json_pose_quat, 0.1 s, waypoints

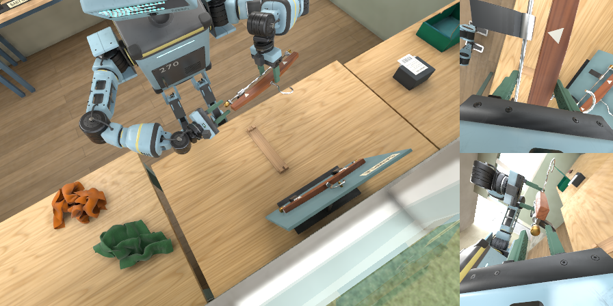R 488 47 281, -27 96 -1, 71 19 -68, 35. L 458 266 293, 21 5 -98, 94 27 21, 68. Base. Camera 1051 -110 1074, -43 10 -90, 46 88 -12
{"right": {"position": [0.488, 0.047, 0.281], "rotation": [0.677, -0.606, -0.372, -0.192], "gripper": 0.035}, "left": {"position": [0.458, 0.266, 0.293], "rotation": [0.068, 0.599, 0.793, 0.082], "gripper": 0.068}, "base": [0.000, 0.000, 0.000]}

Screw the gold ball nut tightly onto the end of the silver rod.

{"right": {"rotation": [0.644, -0.551, -0.450, -0.283]}, "left": {"position": [0.458, 0.266, 0.294], "rotation": [0.067, 0.599, 0.794, 0.081], "gripper": 0.028}}
